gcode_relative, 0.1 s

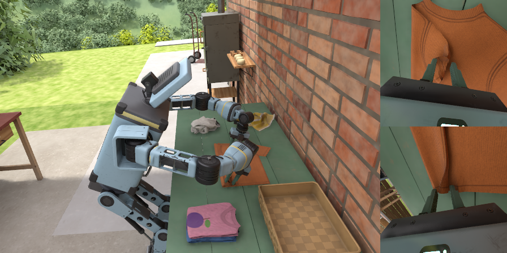R 490 -171 810, -46 0 -89, 89 -1 -46, 30. L 559 144 814, -37 1 -93, 93 0 -37, 34. Base. Camera 343 -1319 1717, -2 89 -45, 100 -2 -9

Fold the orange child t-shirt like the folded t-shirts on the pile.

T1 G91 G1 X8.2 Y-0.1 Z4.8
T2 G91 G1 X6.5 Y0.2 Z6.0
